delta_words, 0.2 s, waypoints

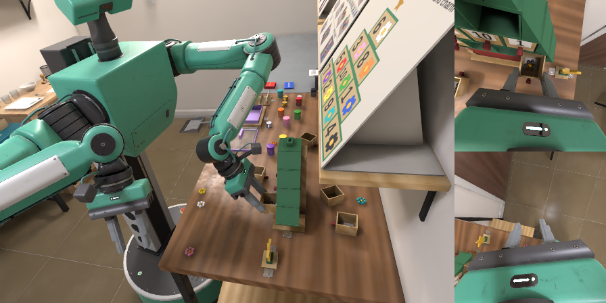R -255 450 340, 7 91 -42, -99 1 -15, 40. L 13 592 554, 53 83 -15, -25 -2 -97, 47. Base. Camera 697, -9 59 80, 99 14 0

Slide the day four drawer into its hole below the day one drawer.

R right 0 L right 5 up 1 near 2 tipaway 1 tipleft 2 close 10 B500500500
